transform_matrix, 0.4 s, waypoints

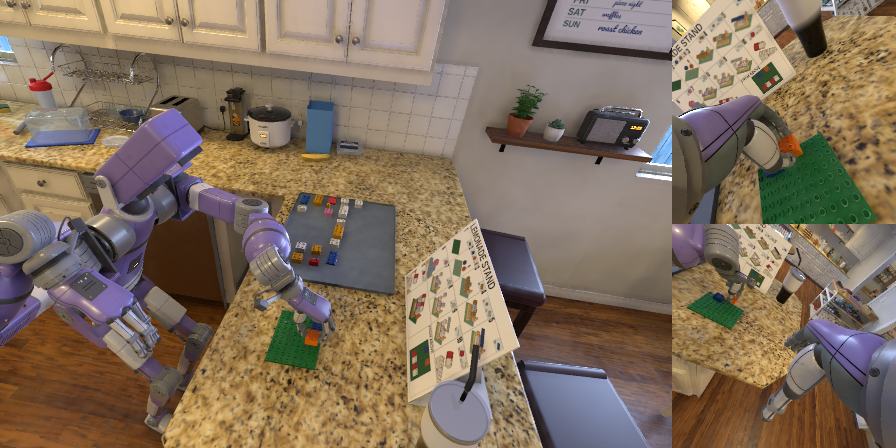R 382 -335 245, 0 0 -100, 100 0 0, 96, tips 15 -12 123, 21 106 124, 4 106 125, -13 107 122. L 663 -103 62, 0 0 -100, -99 -13 0, 25, tips 15 -27 124, 24 -67 125, 6 -67 125, -11 -43 55. Base. Camera 811 -610 782, -18 79 -58, 96 27 8
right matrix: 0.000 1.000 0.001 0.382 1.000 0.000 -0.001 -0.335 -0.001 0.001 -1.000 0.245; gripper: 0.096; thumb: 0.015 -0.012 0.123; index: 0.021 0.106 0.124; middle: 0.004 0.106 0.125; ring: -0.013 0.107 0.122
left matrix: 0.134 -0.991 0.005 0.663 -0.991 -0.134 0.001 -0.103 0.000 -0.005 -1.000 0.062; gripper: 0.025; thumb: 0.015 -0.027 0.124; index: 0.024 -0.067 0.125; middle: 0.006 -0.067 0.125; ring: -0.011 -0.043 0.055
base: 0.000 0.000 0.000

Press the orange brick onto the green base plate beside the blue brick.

right matrix: 0.000 1.000 0.001 0.382 1.000 0.000 0.000 -0.335 0.000 0.001 -1.000 0.245
left matrix: 0.134 -0.991 0.009 0.667 -0.991 -0.134 -0.005 -0.112 0.006 -0.008 -1.000 0.058; gripper: 0.011; thumb: 0.017 -0.052 0.115; index: 0.022 -0.054 0.121; middle: 0.005 -0.054 0.120
